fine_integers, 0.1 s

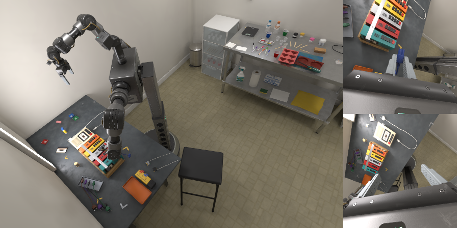R 454 41 657, 0 0 -100, 0 -100 0, 110. L 174 504 332, 29 -55 -78, -56 -76 33, 18. Base. Camera -288 1184 1511, 2 -62 -78, -99 8 -10
45447,4147,65664,-31415,-9,7,11000,17423,50404,33164,24868,-6792,6103,1832,0,0,0

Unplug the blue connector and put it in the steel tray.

45442,4199,65669,-31416,-8,2,11000,19138,56137,33880,26065,-7652,7289,31,-4,2,-2
